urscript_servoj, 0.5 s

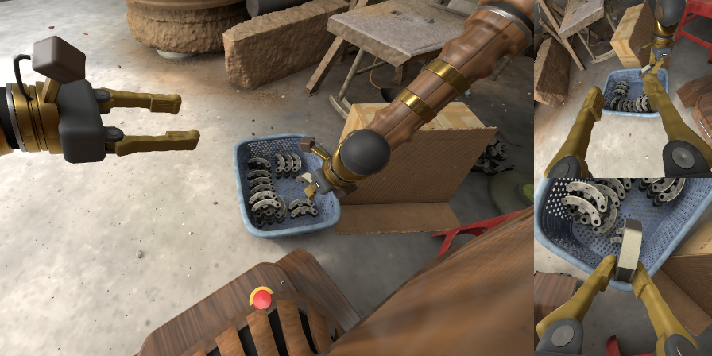R joints 58 48 53 95 12 41 106, 341 -312 204, 34 -4 -94, -4 -100 3, 18. L joints 74 26 67 92 -8 -14 -118, 420 -74 456, 2 -91 -42, -99 6 -16, 55. Torso joints 25. Camera 145 -40 660, 50 -33 -80, -54 -84 1
servoj([1.0066, 0.8318, 0.9242, 1.6588, 0.2147, 0.7125, 1.8456]) # right
rq_move(209) # right
servoj([1.2904, 0.4540, 1.1777, 1.6095, -0.1400, -0.2403, -2.0518]) # left
rq_move(115) # left
set_torso([0.025])

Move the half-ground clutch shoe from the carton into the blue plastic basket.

servoj([0.7188, 0.5904, 1.0521, 1.0868, 0.1837, 0.4935, 2.0689]) # right
rq_move(254) # right
servoj([1.2895, 0.4542, 1.1786, 1.6092, -0.1402, -0.2409, -2.0525]) # left
